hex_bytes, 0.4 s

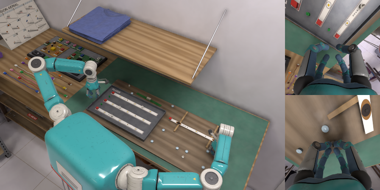R 445 1259 783, 0 100 0, 96 0 -29, 11, tips 0 -12 123, 13 0 123, 0 13 123, -13 0 123. L -273 1171 1145, 0 100 0, 75 0 -66, 29, tips 0 21 123, 21 0 123, 0 -21 123, -21 0 123. Base. Camera 2116, 2 71 70, 100 -3 0

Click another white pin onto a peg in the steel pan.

8007FD82C800800800FF080083580E7B68008048007C380484A800804800800800800800800C62800800800800800800800800800800800800800800800
